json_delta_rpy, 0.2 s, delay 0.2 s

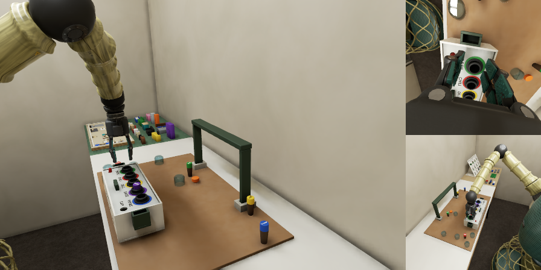R 622 -43 159, 1 -3 -100, 98 -19 2, 46. Base. Camera 435 -1068 538, 45 84 -30, 87 -48 -5

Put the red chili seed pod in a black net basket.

{"arm": {"position": {"x": 1.6, "y": 47.0, "z": -6.0}, "rotation": {"roll": 0.1, "pitch": 0.2, "yaw": 0.0}}}
